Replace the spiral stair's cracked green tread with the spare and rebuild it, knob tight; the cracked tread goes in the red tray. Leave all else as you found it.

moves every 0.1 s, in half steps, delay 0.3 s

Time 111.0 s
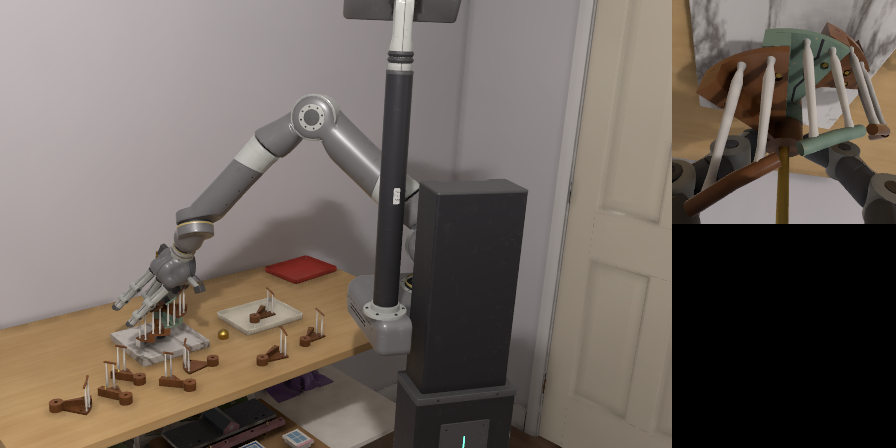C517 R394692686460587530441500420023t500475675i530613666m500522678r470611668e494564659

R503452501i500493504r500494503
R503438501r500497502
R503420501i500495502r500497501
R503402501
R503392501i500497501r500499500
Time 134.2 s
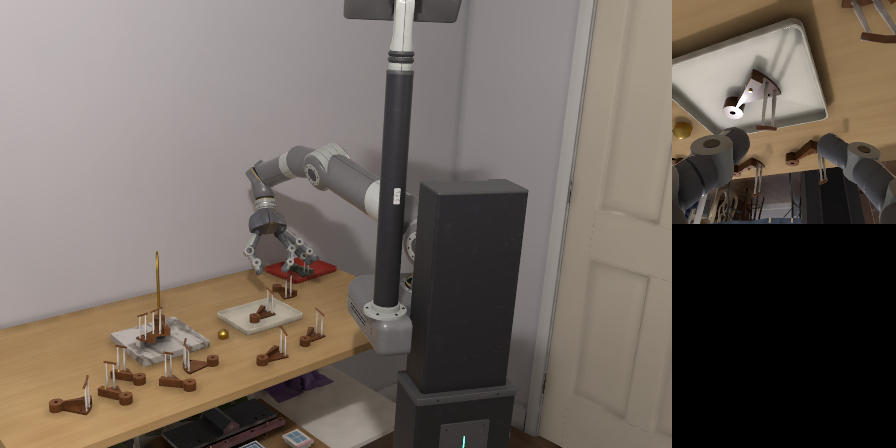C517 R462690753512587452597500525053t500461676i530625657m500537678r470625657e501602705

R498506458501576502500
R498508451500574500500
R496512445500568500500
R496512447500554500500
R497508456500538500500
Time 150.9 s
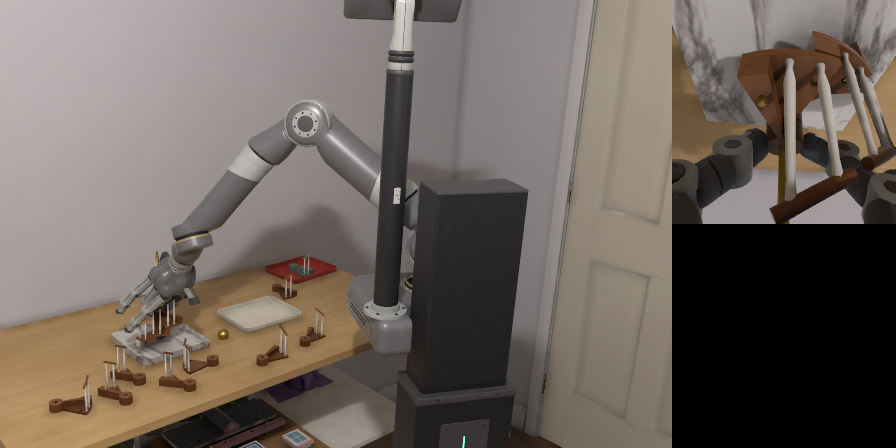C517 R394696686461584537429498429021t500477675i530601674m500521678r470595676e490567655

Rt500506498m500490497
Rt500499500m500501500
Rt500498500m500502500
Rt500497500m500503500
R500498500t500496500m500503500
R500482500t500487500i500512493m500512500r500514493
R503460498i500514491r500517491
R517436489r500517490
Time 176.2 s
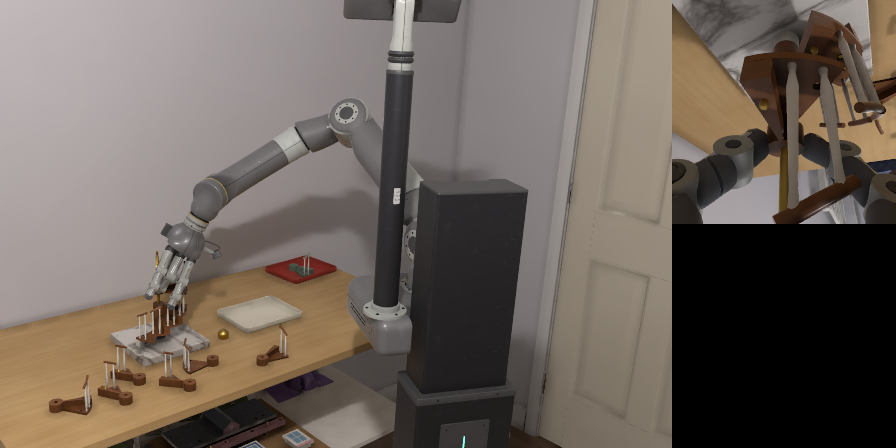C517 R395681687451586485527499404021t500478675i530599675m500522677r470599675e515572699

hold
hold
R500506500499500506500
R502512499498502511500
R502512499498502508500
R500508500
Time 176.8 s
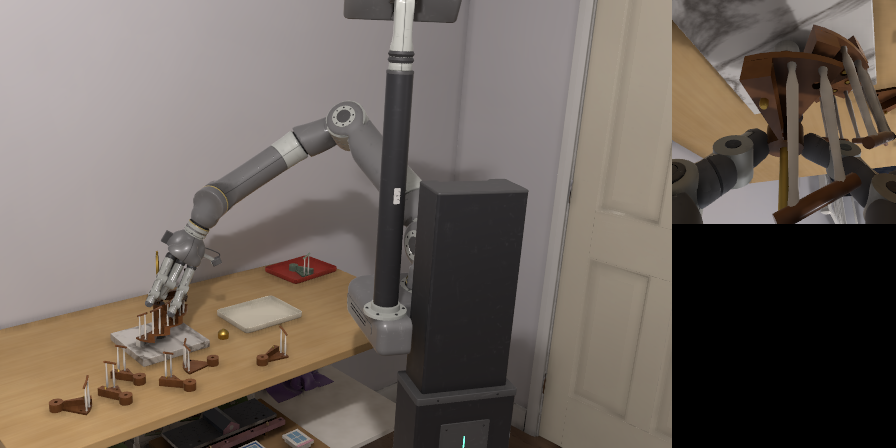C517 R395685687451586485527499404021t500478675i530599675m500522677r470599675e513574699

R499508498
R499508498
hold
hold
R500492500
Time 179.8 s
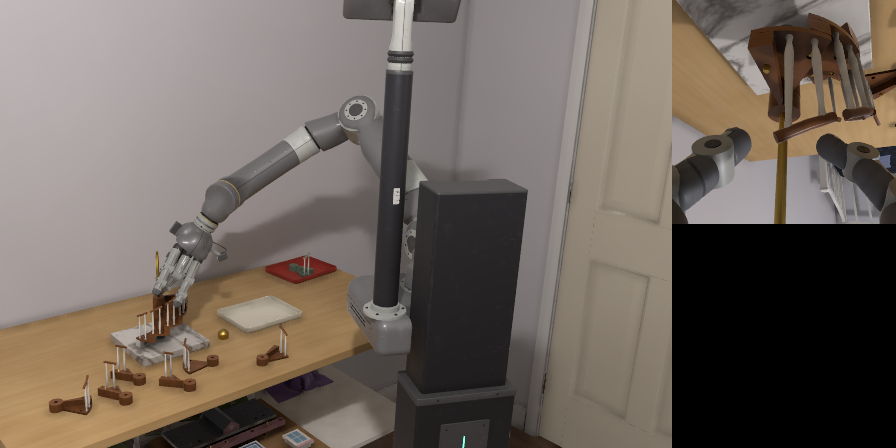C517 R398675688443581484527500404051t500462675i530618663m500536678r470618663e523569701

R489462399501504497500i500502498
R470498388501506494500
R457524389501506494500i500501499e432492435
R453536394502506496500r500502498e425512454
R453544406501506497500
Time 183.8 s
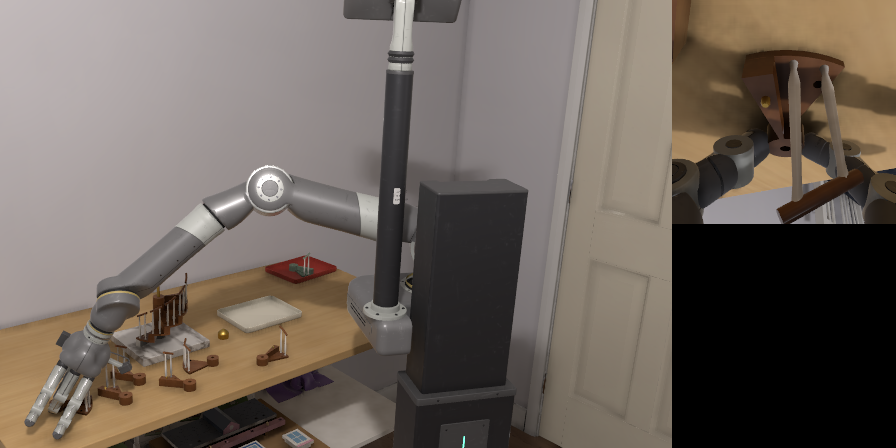C517 R357716603450586495510500400021t500478675i530618663m500522678r470616665e469602636

R523442509i500492505r500496503
R536426517
R547410534i500494503r500499500
R551402550
R551402565
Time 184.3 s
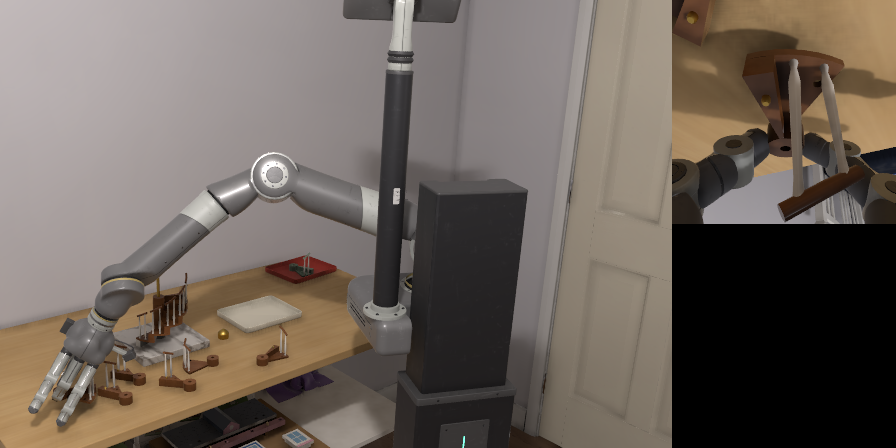C517 R360707605449586495510500400021t500478675i530605671m500522678r470608670e471595637

R549408573i500496502r500496502
R546412582i500496502r500493504
R542416587499498498500
R539422594499492498500i500497501r500495503
R536428596501484497500
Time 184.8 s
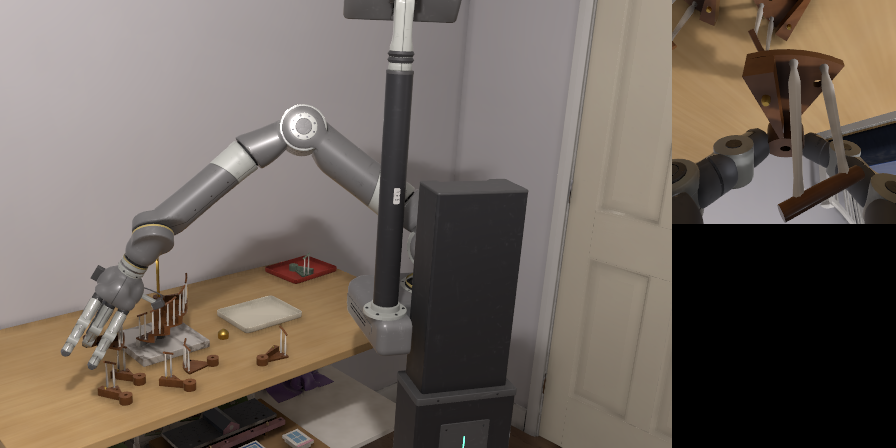C517 R374681621449586496510501400021t500478675i530599675m500522678r470605671e486570649

R530438591499476498500
R526446584499472498500
R523452581499468498500
R521454580497460499500
R521456585497456499500e538562610
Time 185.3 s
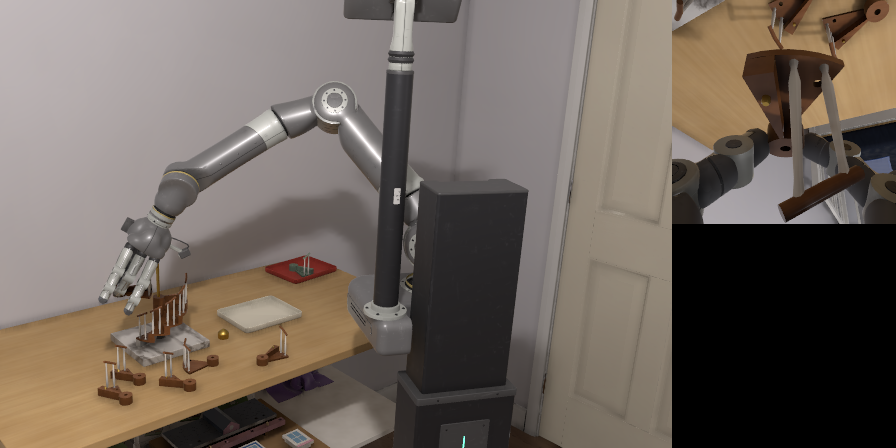C517 R384662645451586489523501403021t500478675i530595676m500522678r470599675e503560671

R522454596497456499500e531570600
R524454607497456499500e522560575
R522462604497464499500
R520472593497474499500
R516488574497484499500
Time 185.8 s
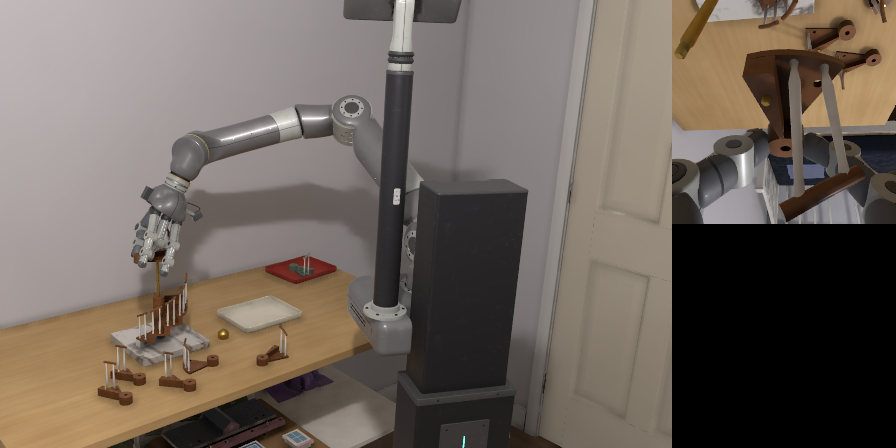C517 R390649668459586471558500418021t500478675i530595676m500522678r470599675e515570697

R509504549499492498500
R505510525
R500504507
hold
hold
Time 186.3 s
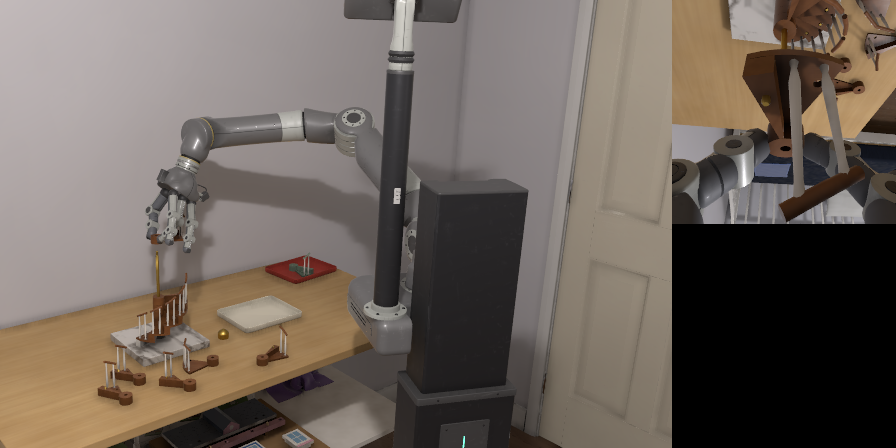C517 R395645688465586463571498430021t500478675i530595676m500522678r470599675e517579705

R498516501498500501500
R497532499497498502500
R497534499
R500528500
R502532499
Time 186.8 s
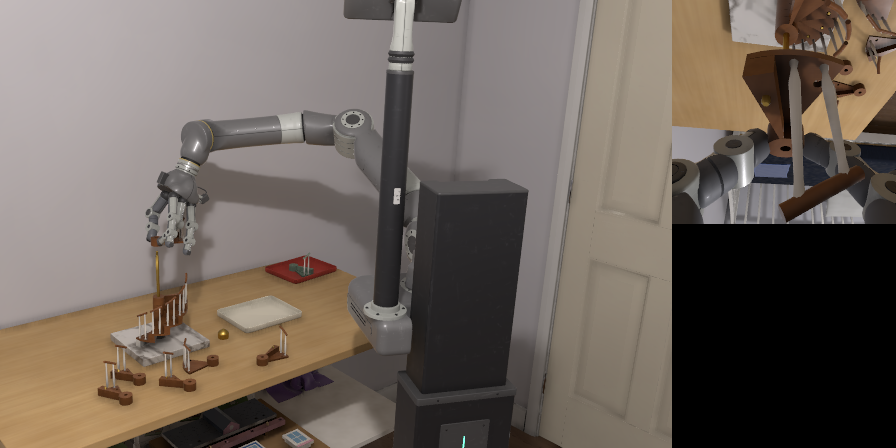C517 R394648688465586462572498430021t500478675i530595676m500522678r470599675e517580706

R502544499
R500560500
R500572500501500502500
R500580500
R500578500
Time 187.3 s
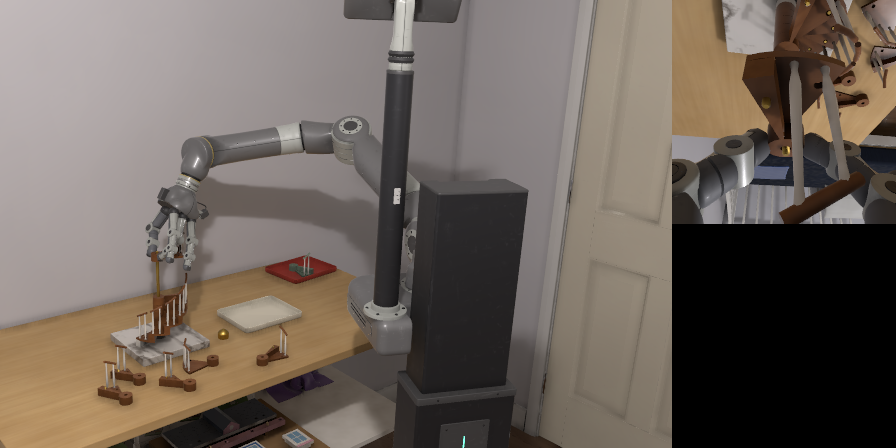C517 R394659688465585461572498431021t500478675i530595676m500522678r470599675e516585708

R500562500
R500542500
R500520500
hold
R500500500
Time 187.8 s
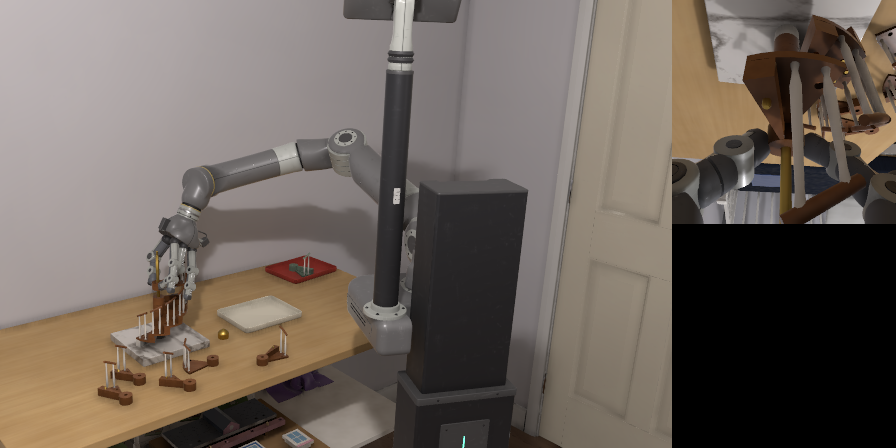C517 R394678688465585461572499431021t500478675i530595676m500522678r470599675e514593712

hold
R500502500
R500506500495500503500
R501512502493500507500
R501512502494498506500
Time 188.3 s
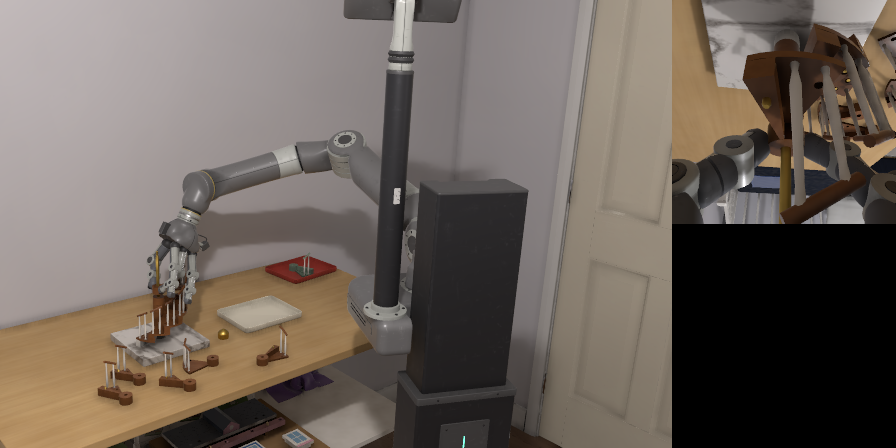C517 R394680688465585462572499431021t500478675i530595676m500522678r470599675e514595712

R500508500
R499506498
R500506500
R500504500
hold
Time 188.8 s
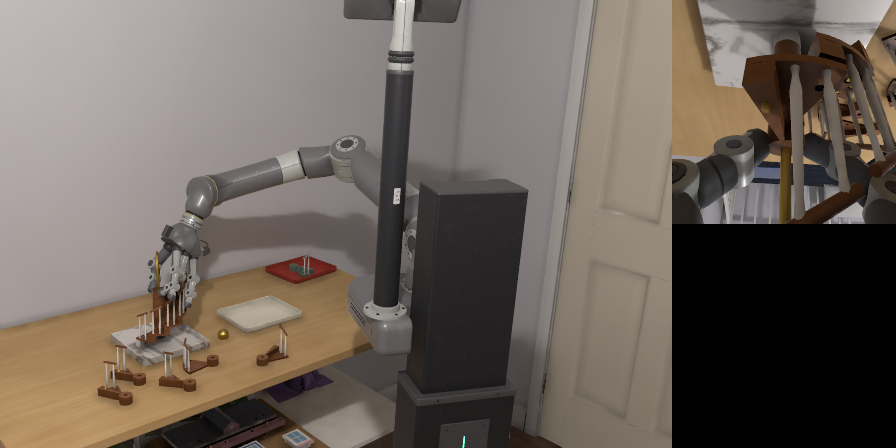C517 R394682688462583458573499431021t500478675i530595676m500522678r470599675e516598714

hold
Rt500511496m500481493
Rt500500501m500499500
Rt500498500m500501500
Rt500497500m500502500
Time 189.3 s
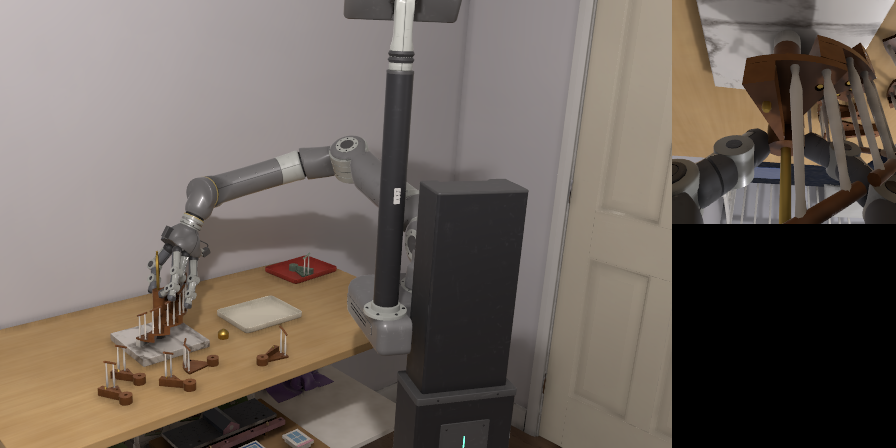C517 R394682688462583458573499431021t500478675i530595676m500522678r470599675e516599714

Rt500497499m500503499
R500496500t500491500i500508496m500507500r500507496
R500474500t500486500i500518490m500512500r500514491
R500446500i500520488m500510500r500515491
R500414500i500518488m500506500r500515490
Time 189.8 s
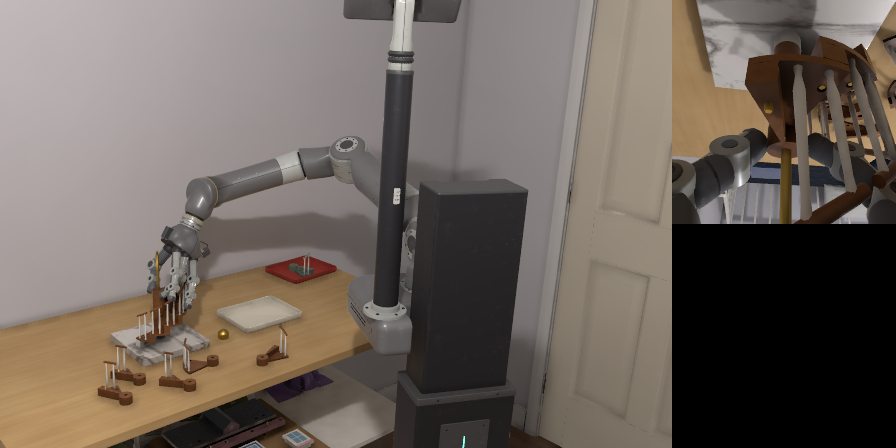C517 R394683688462583458573499431028t500475675i530595676m500526678r470599675e516599714

R501392497500502500500i500513490r500513490e513452487
R500384483501508497500r500507494
R500396461504516495500i500505496r500505496
R498440419507526493500r500505496
R498492390509536489500i500501499
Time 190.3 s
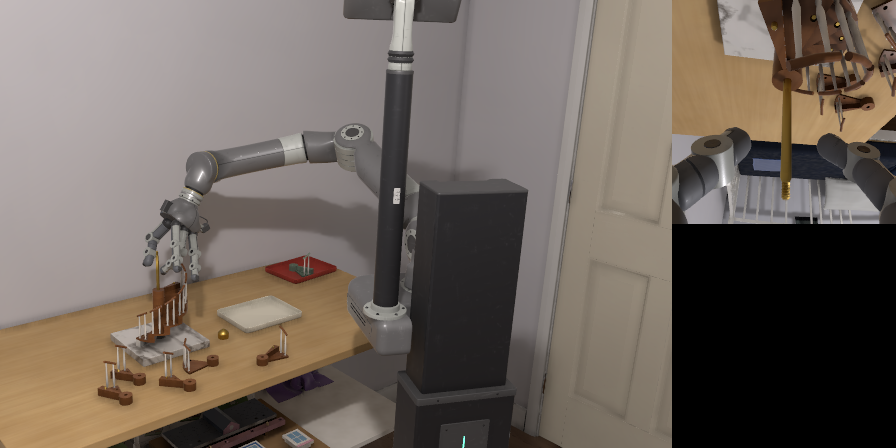C517 R394662687461583459572499430052t500462675i530621660m500537678r470620661e518590712

R495524390510546483500r500502498e469410398
R497534403509552482500i500500499r500502498e457418379
R497534417509554482500i500504497e453444387
R499536428508554480500i500503497e448468398
R498538433505554479500i500504496e442486404
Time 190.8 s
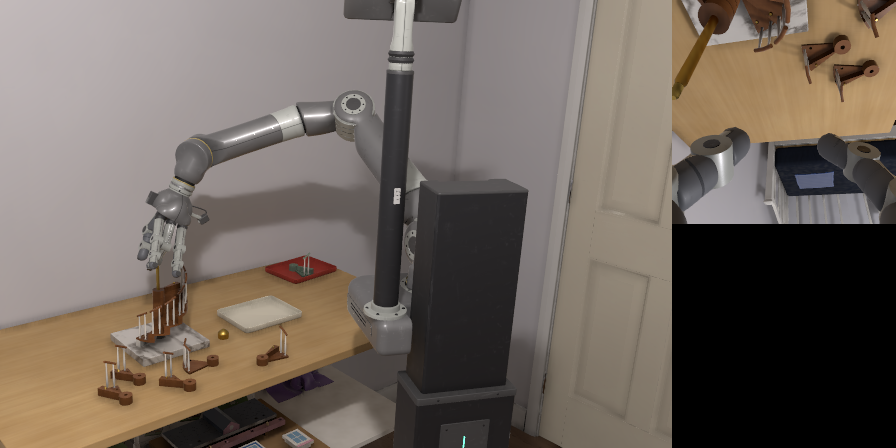C517 R393655664460589479545498411052t500461675i530622660m500537678r470623659e516567695

R496540430502558477500i500501499
R495542428500560476500
R494552424499562474500
R494560420496562476500
R495568414493558478500
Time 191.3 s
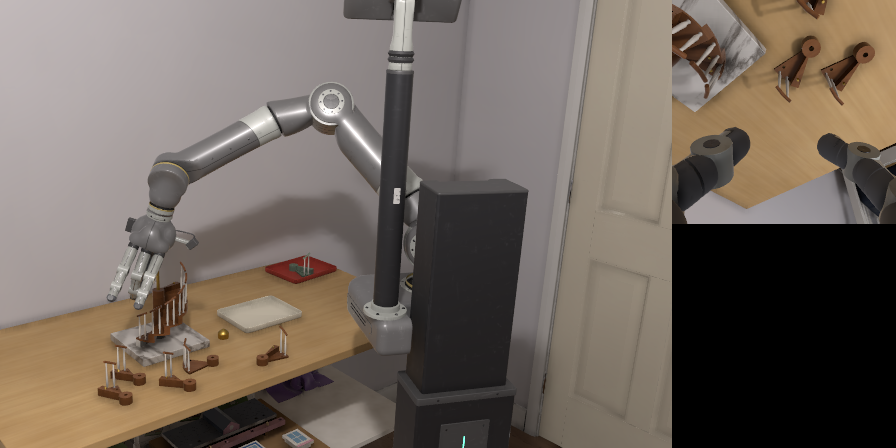C517 R393666644474597500492498400052t500461675i530625657m500537678r470623659e501560667

R498574415492552481500
R498574422494538487500
R497570435494526492500
R500554457495516496500
R500540476497508499500
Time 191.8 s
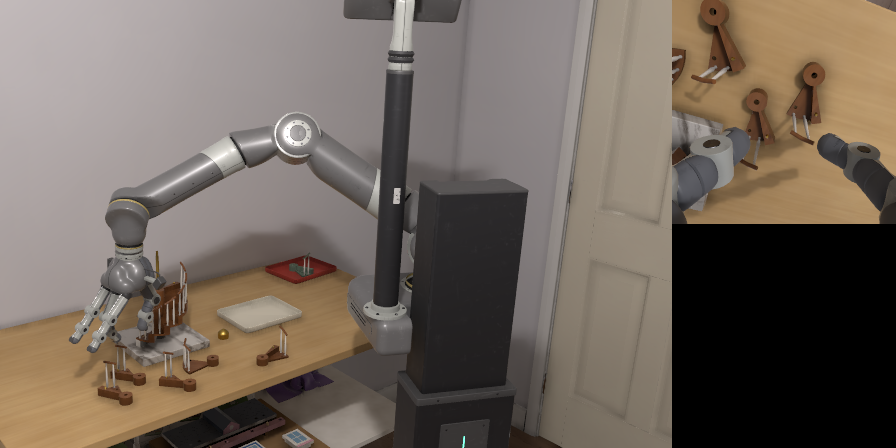C517 R392684622497600503441500419052t500461675i530624657m500537678r470623659e483575649

R500520490
R501506497498500501500
hold
hold
R500510500t500503500m500496500r500502498
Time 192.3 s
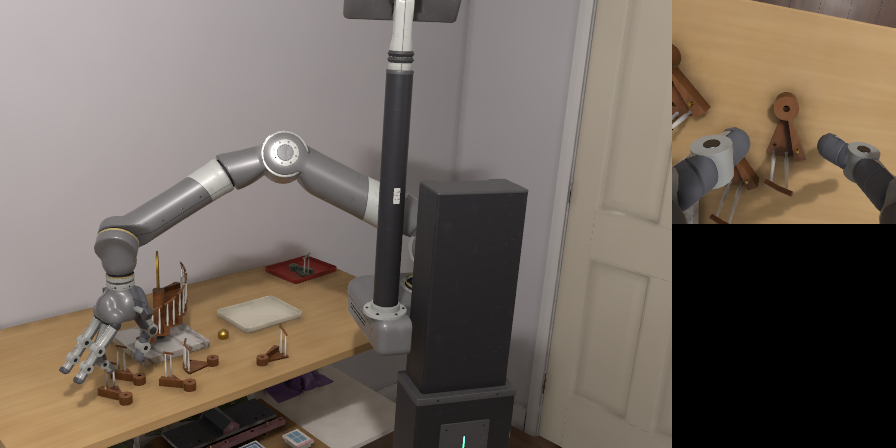C517 R392695613500600501433501426052t500461675i530624657m500537678r470623659e476584642

R501526497t500504500m500495500
R499548498500502500500
R497560499t500504500m500495500
R500566500t500504500m500496500
R500564500498500501500t500504500m500496500
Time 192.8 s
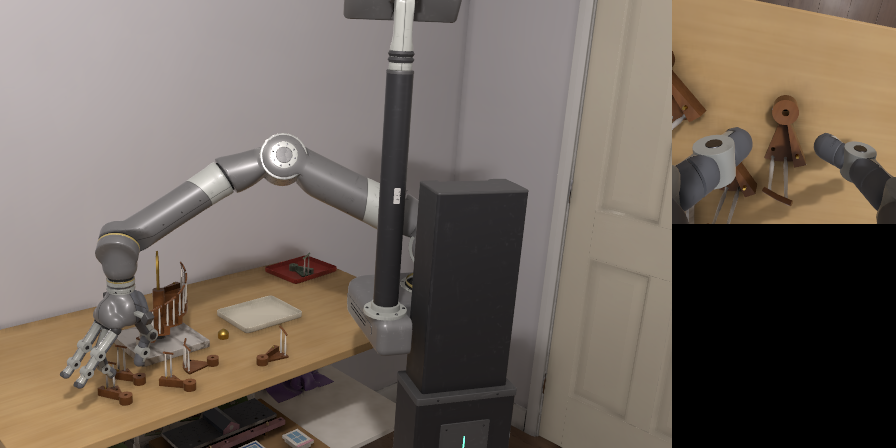C517 R392699613500600500433500426046t500464675i530624657m500533678r470622659e475586643

R502550499t500504500m500496500
R500530500t500504500m500496500
R500512500t500504500m500496500
R501504502t500504500m500496500
Rt500504500m500496500
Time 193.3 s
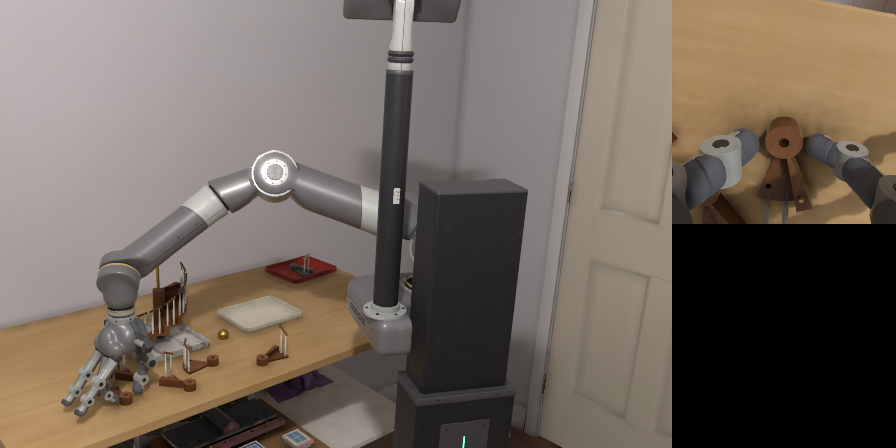C517 R391715613500600500432500427035t500469675i530624657m500527678r470622660e472595642

Rm500496500
Rt500504500m500496500
Rt500502499m500495498
Rt500511497i500494505m500481493r500499500
R502496499t500519493i500493506m500469486r500496503
R502484499t500522491i500492506m500467484r500493506
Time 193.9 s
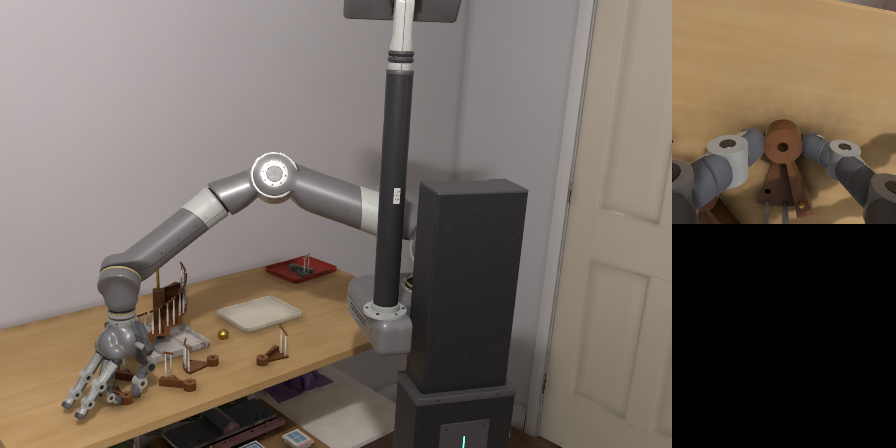C517 R391716613500600500432500427025t500474675i530624657m500522678r470622660e471596642

R500466500500502500500t500523491i500492506m500467484r500494504
R501440504500506500500t500523491i500492506r500495503
R501418509500510500500i500492505r500496503
R501400516499516498500i500492505r500492505
R502390525499520498500i500492505r500493504
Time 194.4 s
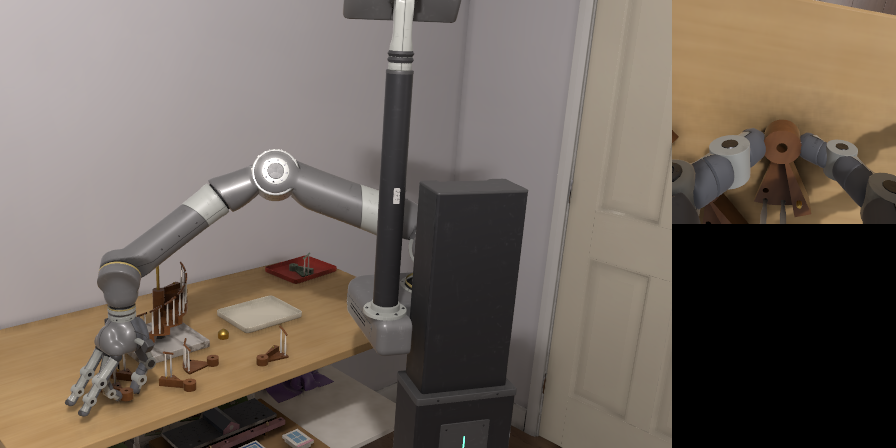C517 R391713613500600500432500427021t500475675i530616664m500520677r470613667e472594642

R501388538500526500500i500492505r500497502
R502392549500534500500i500492505r500497501e533450521
R502398559499542498500
R503408568499546498500
R503416575499548498500r500496502
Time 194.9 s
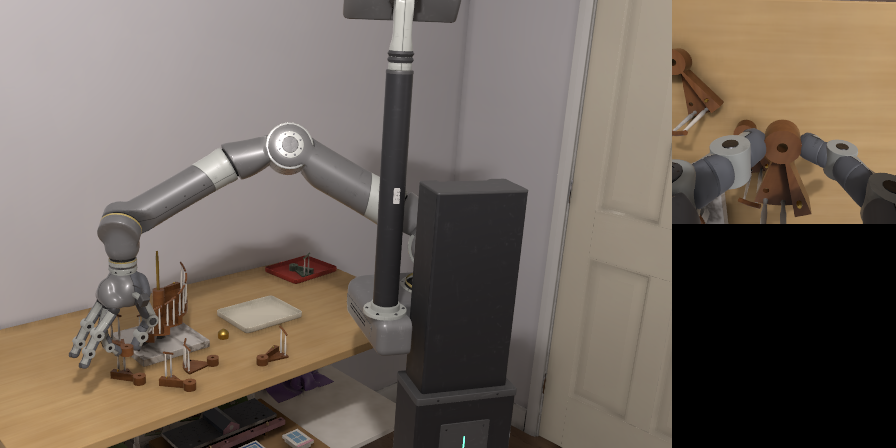C517 R391686619499600500421499439021t500475675i530604672m500520677r470604672e480578645

R503420583499550498500r500494503
R503428590500550500500
R505436596500548500500
R505442600500544500500
R504450606500538500500
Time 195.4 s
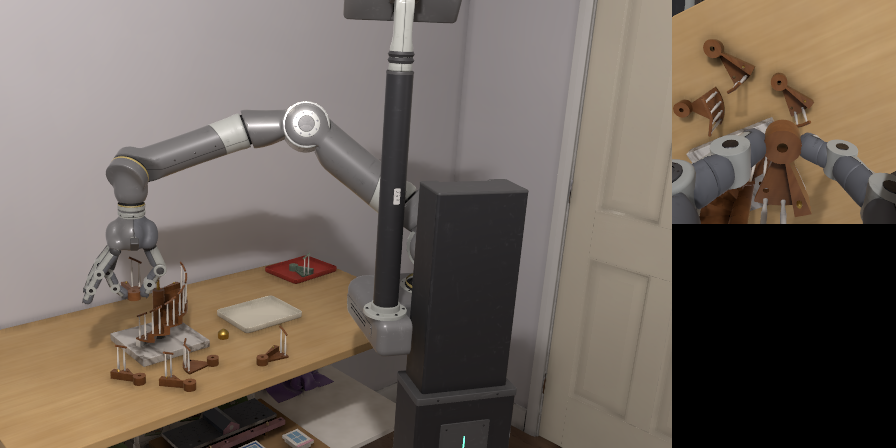C517 R392660638498600499402498479021t500475675i530598675m500520677r470599675e488568651

R505460610500532500500
R503470611500526500500
R503484601500518500500
R503496587502512499500
R503508558502506499500
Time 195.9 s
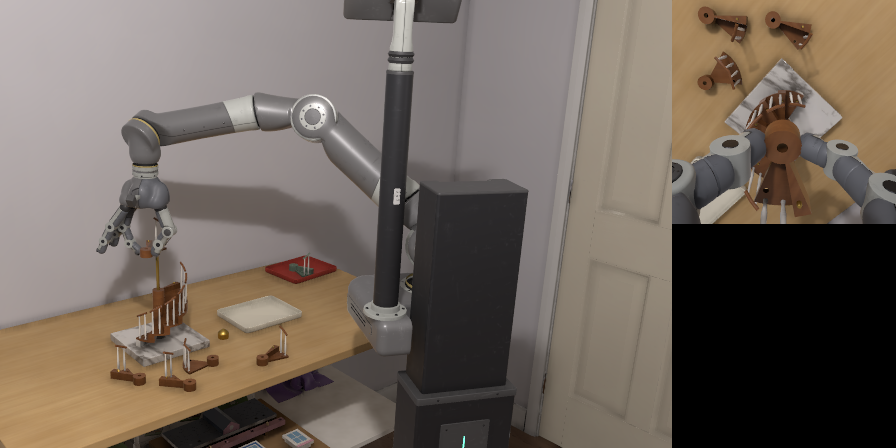C517 R393645666497600499402498518021t500475675i530598675m500520677r470596676e493565658

R501516533500504500500
R500512514
hold
R502500499503500501500
hold
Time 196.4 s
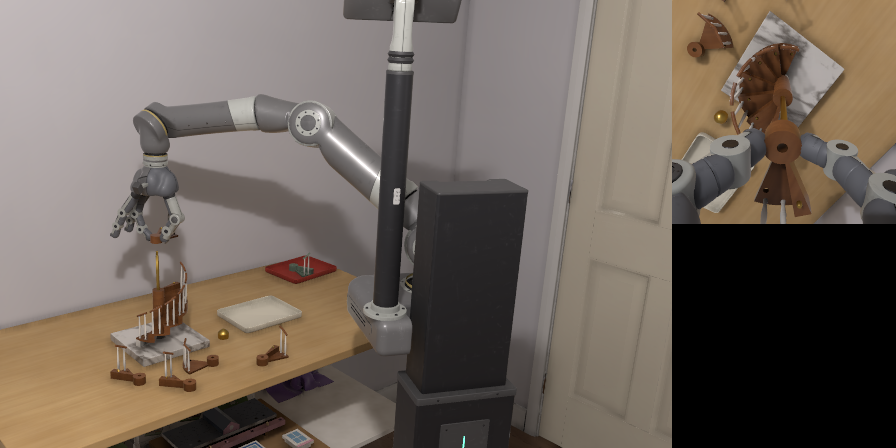C517 R394645686498600499404498529021t500475675i530598675m500520677r470596676e492569665

hold
R499516503499502498500
R498532504499504496500
R498534504
R498528501500502500500
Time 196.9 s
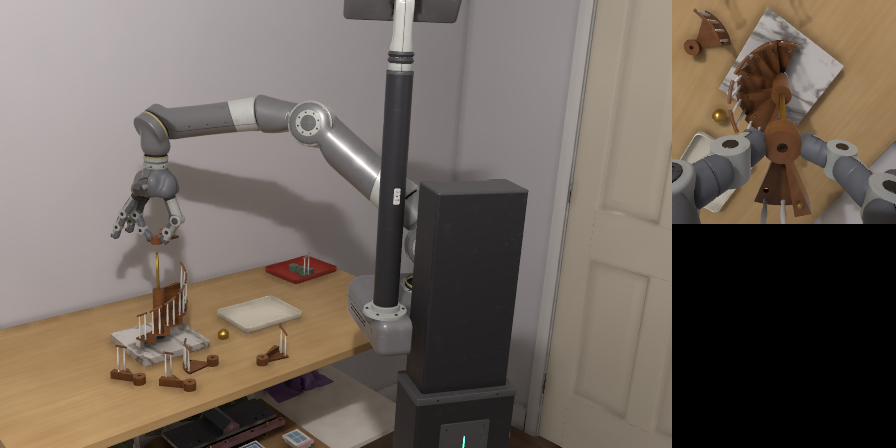C517 R394646687497600500404498529021t500475675i530598675m500520677r470596676e492569665

R502536499
R502552499
R500574500
R500586500
R501578502
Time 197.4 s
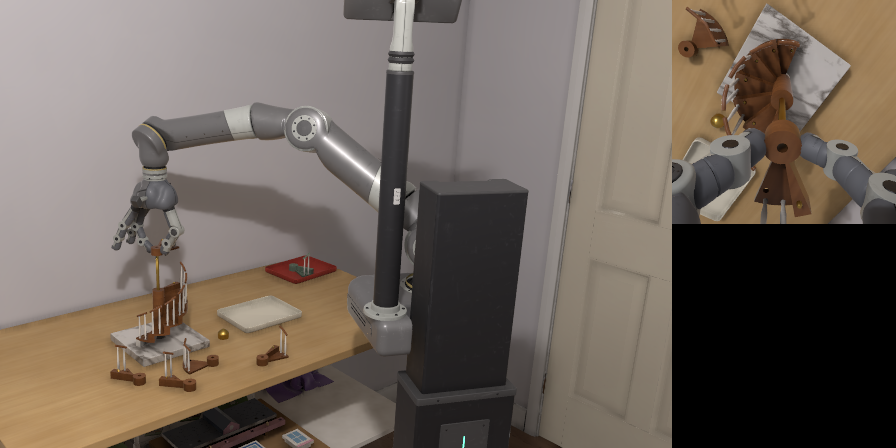C517 R393655687499600500405499532021t500475675i530598675m500520677r470596676e489573666

R501560502
R501534502498500501500
R501518502497500502500
R500508500
R500506500
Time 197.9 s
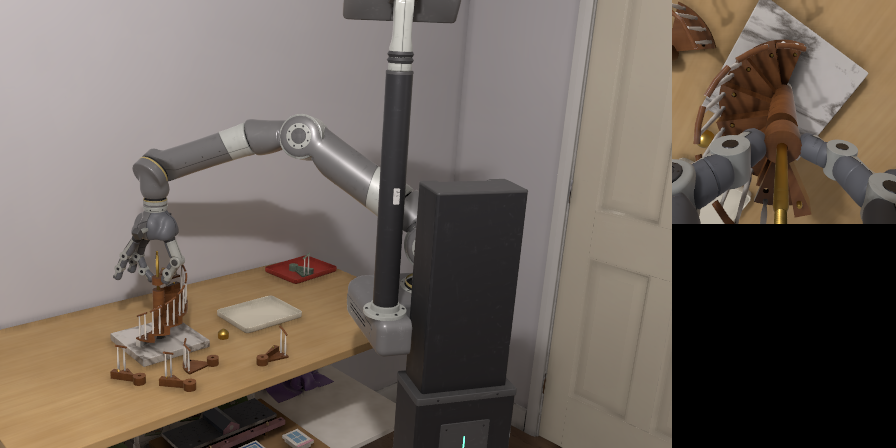C517 R393675687500600500405500532021t500475675i530598675m500520677r470596676e487578669

hold
hold
hold
Rt500515495m500478491r500499500
Rt500504499m500494499r500499500
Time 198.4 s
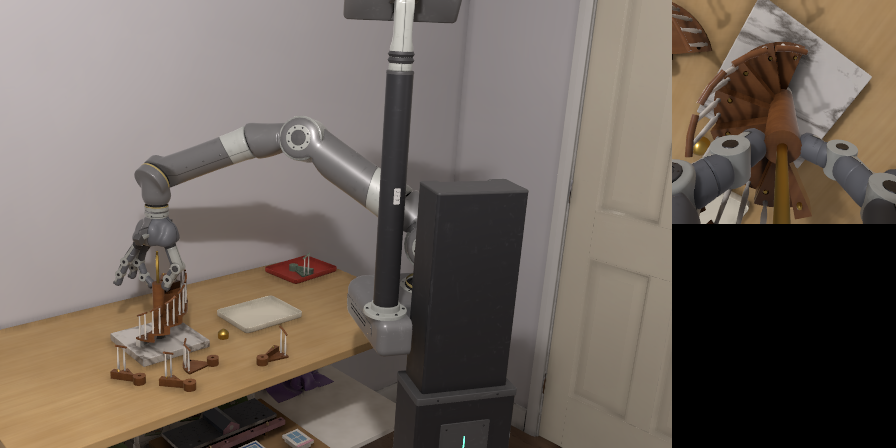C517 R393678687499600498405499532021t500475675i530598675m500520677r470596676e487579670

Rt500499500m500501500r500501500
Rt500498500m500502500r500501500
Rt500497500m500503500
R500498500t500495500i500503498m500506500r500503498
R500482500t500486500i500514491m500514500r500516491
R501464497t500489500i500516490r500517490
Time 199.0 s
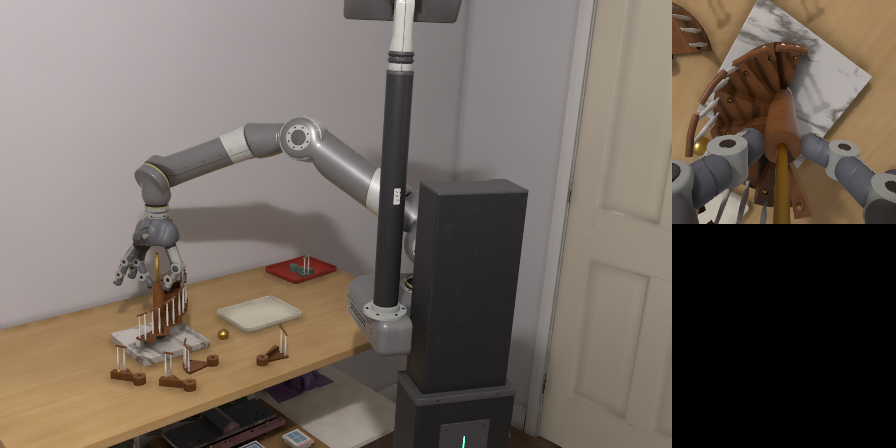C517 R393678687499600498405499532026t500473675i530598675m500522678r470596676e487579670

R499444484t500493500i500516489r500516490
R498428468500502500500i500514490r500514489
R505412451500506500500i500511492r500512491
R521408442499508498500
R551418439499510498500i500502498r500504497
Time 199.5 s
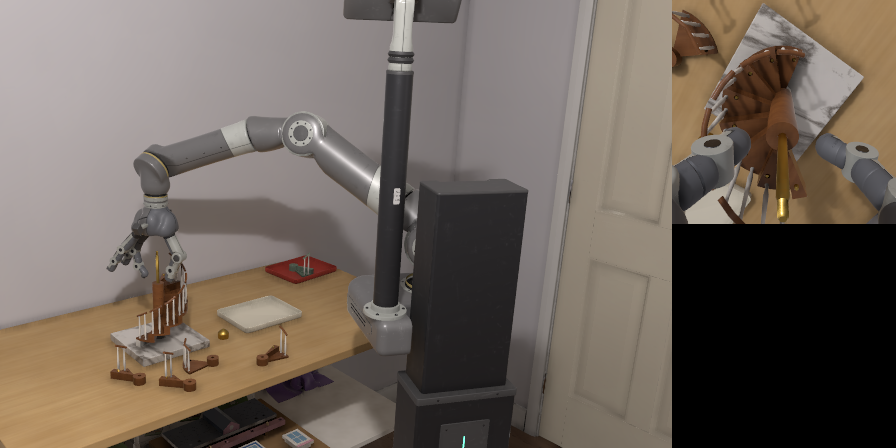C517 R393669685498600498405499532051t500461676i530615665m500536678r470614666e488576668

R577440443501512497500i500502498r500501499
R598472453501514497500
R609502465501516497500
R614526476499518498500r500502498
R611542483499518498500
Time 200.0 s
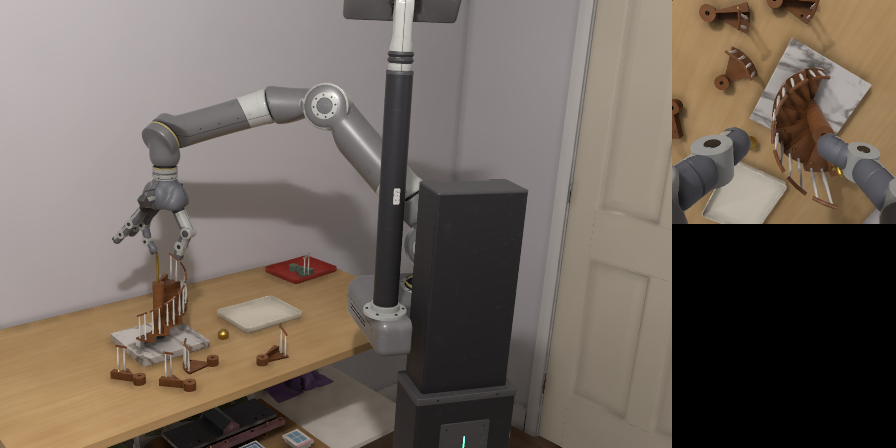C517 R406648670498600499409499541052t500461676i530622659m500537678r470624658e500558659

R609554489501518497500
R602562494501518497500
R596570495501518497500
R593578498501516497500
R584584499499512498500
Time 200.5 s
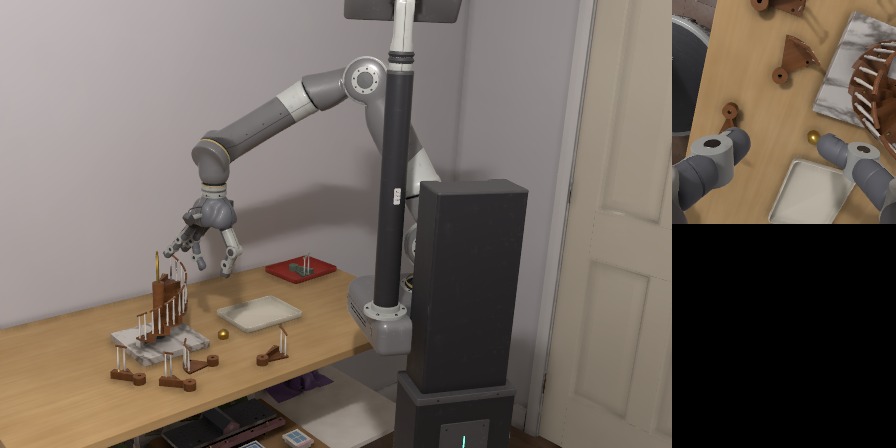C517 R436658664498600500417499556052t500461676i530622659m500537678r470622659e521542653

R575590500499510498500
R560588503
R543582502500504500500
R524566500500504500500
R512548499
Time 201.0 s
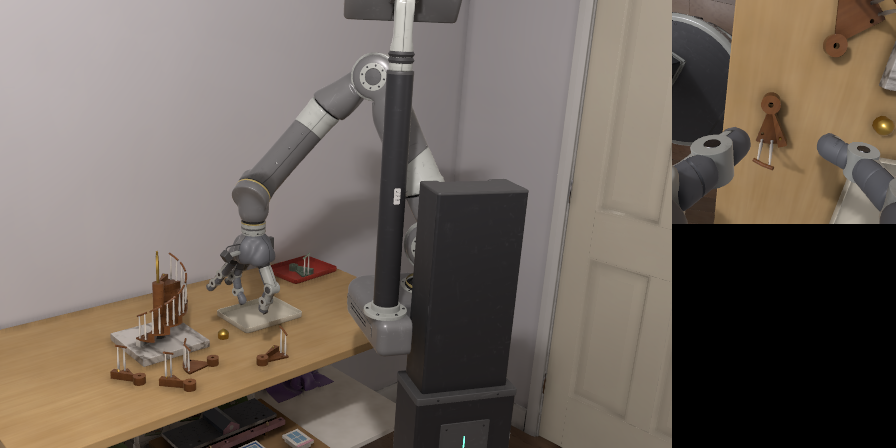C517 R459682664500600500425500566052t500461676i530622659m500537678r470622659e526540653

R504524499
R503508501
hold
hold
R500510500t500504500m500496500
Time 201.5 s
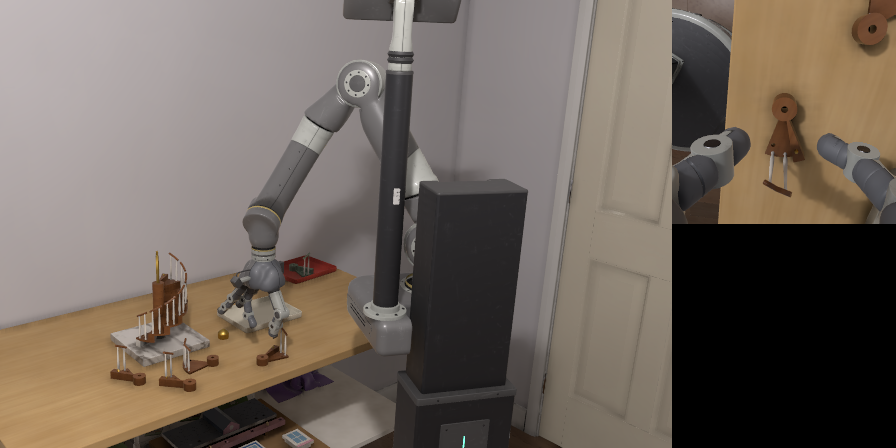C517 R464695664500600500426500567052t500461676i530622659m500537678r470622659e519544656

R500526500
R500546500500502500500t500504500m500496500
R498562501t500504500m500496500
R500568500t500504500m500496500
R500564500t500504500m500496500
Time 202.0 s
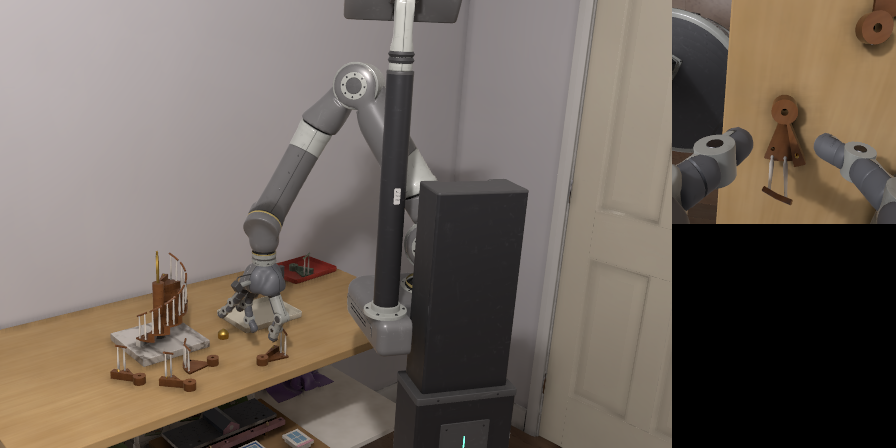C517 R464699664500600500426500567046t500464676i530622659m500534678r470622659e517545657

R500546500t500504500m500496500
R500530500t500504500m500496500
R503514501t500504500m500496500
R503504501t500504500m500496500
Rt500504500m500496500
